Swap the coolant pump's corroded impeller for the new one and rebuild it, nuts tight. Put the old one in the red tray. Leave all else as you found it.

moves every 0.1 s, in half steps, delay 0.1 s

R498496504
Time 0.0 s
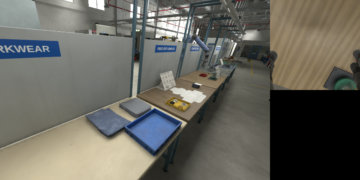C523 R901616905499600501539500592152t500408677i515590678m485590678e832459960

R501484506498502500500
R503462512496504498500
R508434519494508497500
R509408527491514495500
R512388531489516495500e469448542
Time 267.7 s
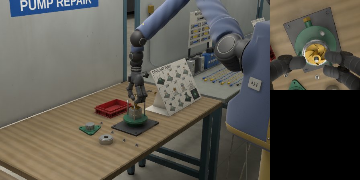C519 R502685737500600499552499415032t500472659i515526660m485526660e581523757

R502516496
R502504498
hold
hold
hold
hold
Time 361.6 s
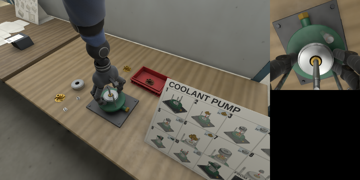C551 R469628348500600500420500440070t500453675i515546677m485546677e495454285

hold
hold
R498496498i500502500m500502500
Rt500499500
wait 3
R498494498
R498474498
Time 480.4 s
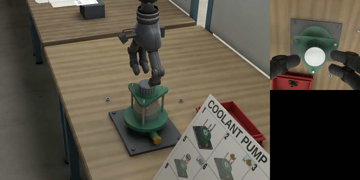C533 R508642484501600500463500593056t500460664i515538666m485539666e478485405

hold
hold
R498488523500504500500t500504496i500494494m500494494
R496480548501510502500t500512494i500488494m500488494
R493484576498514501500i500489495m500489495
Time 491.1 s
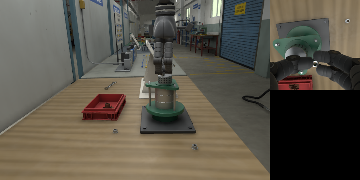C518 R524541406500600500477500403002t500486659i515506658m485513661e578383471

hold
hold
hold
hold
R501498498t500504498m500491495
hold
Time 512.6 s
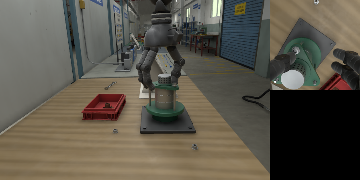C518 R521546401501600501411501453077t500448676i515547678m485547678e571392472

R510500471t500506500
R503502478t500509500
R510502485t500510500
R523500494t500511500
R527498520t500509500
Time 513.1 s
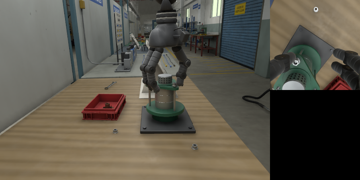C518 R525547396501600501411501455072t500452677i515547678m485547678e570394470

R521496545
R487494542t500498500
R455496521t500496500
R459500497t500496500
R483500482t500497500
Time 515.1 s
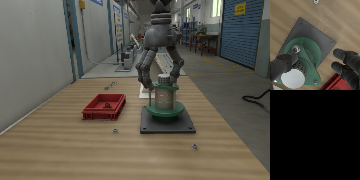C518 R520547402501600500411501454075t500450677i515547678m485547678e571392471

R514496483
R519496479t500503500
R516496472
R509498472t500507500
R501500477t500509500
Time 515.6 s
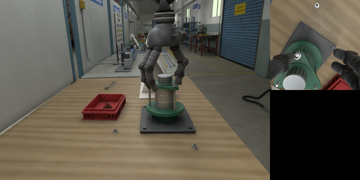C518 R523546398501600500411501454080t500445677i515547678m485547678e570393471

R511502483t500510499
R523500494t500512499e502510508
R529500521t500510499
R521496545t500505500
R487494542t500497501
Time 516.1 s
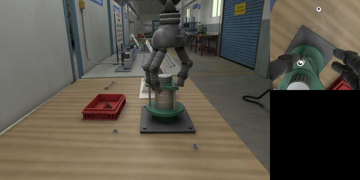C518 R527547399500600500411501455068t500457676i515547678m485547678e571393472

R455496521t500495501
R457500496t500495500
R482500481t500497500
R505498482
R515496484
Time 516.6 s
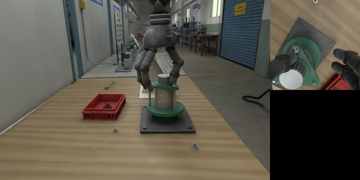C518 R520547401501600500411501454076t500449677i515547678m485547678e571393472

R519496479
R516498472t500504500
R509500472t500507500
R502500475t500509500
R511500483t500510500
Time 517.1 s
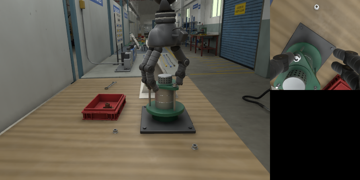C518 R523546397501600501411501454080t500445677i515547678m485547678e570394471

R523500494t500511500
R529500521t500509499
R526496544
R518494538t500497500
Rt500495501
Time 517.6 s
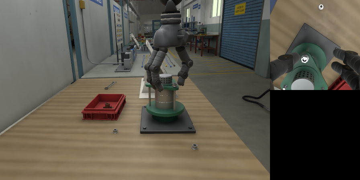C518 R528547401500600500411500455068t500457676i515547678m485547678e573392473

hold
Rt500498500
R496498499
R472498503
R449498505
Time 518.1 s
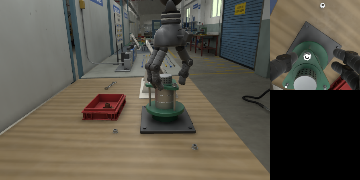C518 R527547402500600500411500455073t500452677i515547678m485547678e574391474

R457498496
R484498485
R507498483
R515496484
R517496478
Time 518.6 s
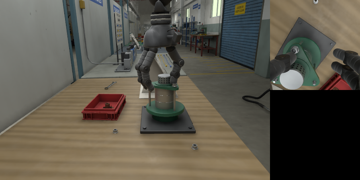C518 R521547401501600501411501454077t500448677i515547678m485547678e571393472

R516498472t500504500
R507500471t500507500
R501502477t500509500
R510502485t500510500
R525502495499502502500t500511500
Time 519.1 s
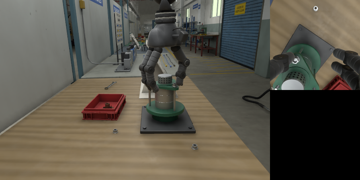C518 R524547396501600501411501454077t500448677i515547678m485547678e569394470

R529500521t500509500
R521496545t500504500
R486494543t500497500
R455496521t500495500
R457500496
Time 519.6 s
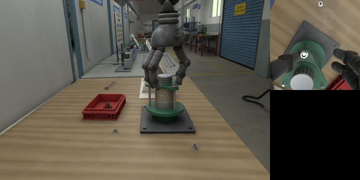C518 R524546402500600500411500455070t500455677i515547678m485547678e573391473

R483500482
R505498482
R515496484
R519496479
R517498471t500504500
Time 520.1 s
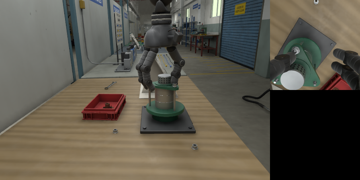C518 R522547401501600501411501454079t500446677i515547678m485547678e571393471

R508500469t500507500
R501500477t500509500
R510500485t500510500
R523500494t500511499
R529500521t500510499
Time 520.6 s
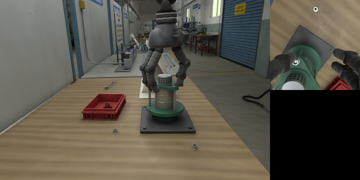C518 R524547395501600500411501455074t500450677i515547678m485547678e569394470

R521498545t500504500
R487496542t500497500
R455496521t500495501
R459498497
R483498482t500498500
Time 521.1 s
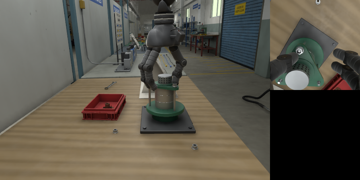C518 R520547402501600500411501455073t500452677i515547678m485547678e572392472

R505498482
R515496484
R519496479
R517498471t500504500
R507500471
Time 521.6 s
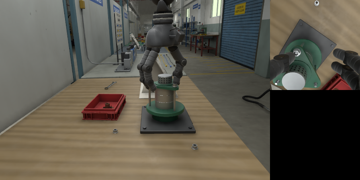C518 R522546400501600500411501454079t500446676i515547678m485547678e571393471

R501502477t500509500
R510502485t500510500
R523502494t500511500
R529500521t500509500
R524496544
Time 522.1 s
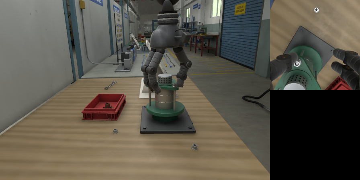C518 R526547397501600500411501455070t500455677i515547678m485547678e571393471

R489494543t500498500
R455496521t500496500
R457500496t500495500
R482500481
R505498482
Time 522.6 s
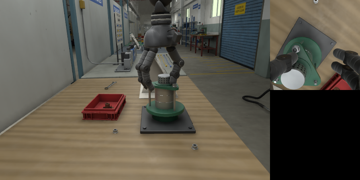C518 R520547402501600500411501455075t500449677i515547678m485547678e571393471

R515496484
R519496479t500503500
R516498472t500504500
R509500472t500507500
R502502475t500509500
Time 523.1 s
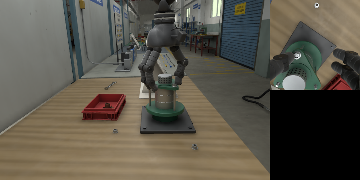C518 R523546398501600501411501454080t500445677i515547678m485547678e570393471

R511502483t500510500
R523502494t500511500
R529500521t500509500e517498518
R526496544
R518494538t500498500
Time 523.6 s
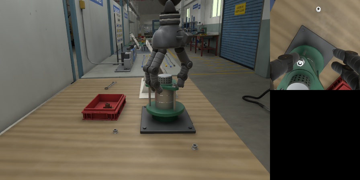C518 R527547398501600500411501455069t500456677i515547678m485547678e571393471

Rt500495500
hold
Rt500497500
R497498501
R473498504
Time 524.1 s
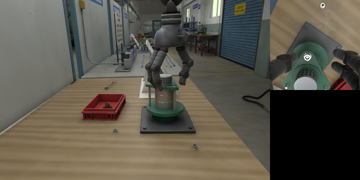C518 R528547402500600500411500455073t500452677i515547678m485547678e574391474

R449496505
R457498496
R484498485
R505498482
R514496483
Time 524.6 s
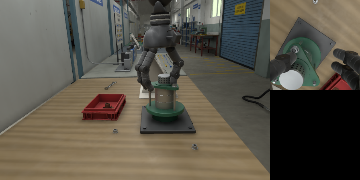C518 R520547401501600500411501455076t500449677i515547678m485547678e571393472

R519498479t500503500
R516498472t500505500
R507500471t500507500
R501502477t500509500
R510502485t500510500
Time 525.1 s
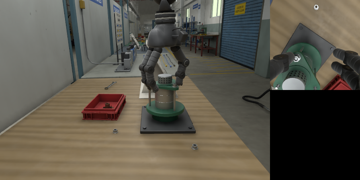C518 R523546397501600501411501454080t500445677i515547678m485547678e570394471

R523502494t500511499
R529500521t500509499
R522496546
R487494542t500497500
R455496521t500495501
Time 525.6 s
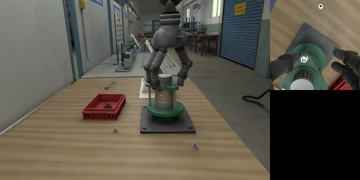C518 R526547402500600500411500455069t500456676i515547678m485547678e573392473

R457500496
R483500482t500497500
R505498482t500499500
R515496484
R519496479t500503500
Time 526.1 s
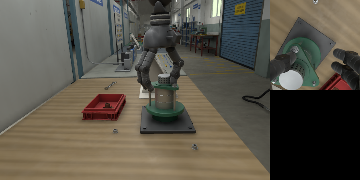C518 R520547401501600501411501454076t500449677i515547678m485547678e571393472

R516498472t500504500
R507502471t500506500
R501504477t500508500
R511502483t500510500
R523502494t500511500
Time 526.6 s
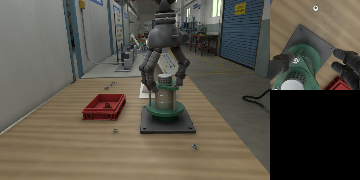C518 R524547396501600501411501455077t500448677i515547678m485547678e569394470

R529500521t500509500
R522496546
R489494543t500498500
R455496521t500495500
R457498496
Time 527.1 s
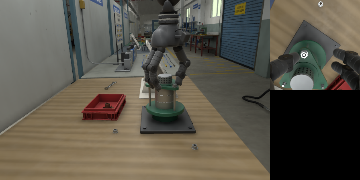C518 R524547402500600500411500455070t500455677i515547678m485547678e573391473

R482500481
R505498482t500499500
R515496484
R519498479
R516498472t500503500
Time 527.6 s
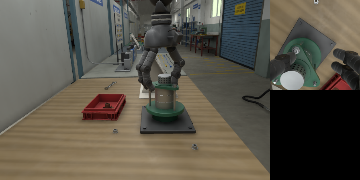C518 R521547401501600501411501454077t500448677i515547678m485547678e571393471

R509500472t500506500
R504502476t500508500
R511504483t500509500
R523502494t500510500
R529500521t500509500
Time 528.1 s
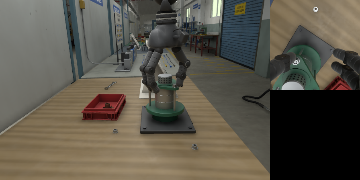C518 R524547395501600501411501455074t500450677i515547678m485547678e569394470

R524496544
R487496542t500498500
R455496521t500495500
R457498496
R483498482
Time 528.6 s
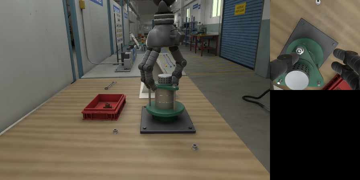C518 R521547403500600500411500455072t500453677i515547678m485547678e572392472

R505498482t500499500
R515498484
R519498479t500502500
R516498472t500503500
R509502472t500505500
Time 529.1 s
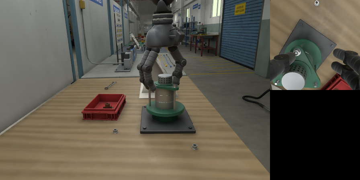C518 R522546400501600501411501454079t500446677i515547678m485547678e571393471

R504504476t500508500
R511504483t500508500
R523502494t500510500
R529500521
R528496545
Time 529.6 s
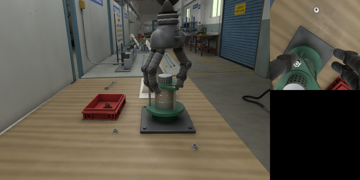C518 R526547397501600500411501455070t500455677i515547678m485547678e570393471

R518494538t500498500
Rt500496500
hold
R501500498
R503498499
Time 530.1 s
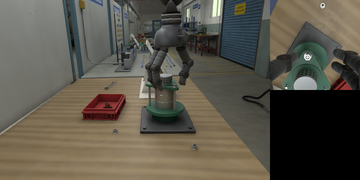C518 R528547402500600500411500455073t500452677i515547678m485547678e574391473

hold
R504494501
hold
hold
hold
R503474499t500507491i500492488m500492488e507498507
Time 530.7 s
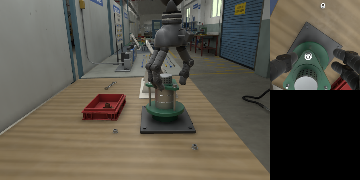C518 R528547402500600500411500455073t500452677i515547678m485547678e574391473

R504450498500496500500t500511486i500488483m500488483
R510440485499476502500t500511484i500489485m500489485
R515452469500452500500t500509490i500489492m500490492
R518470459500436500500i500489497m500490497
R518490452500430500500i500494499m500494499
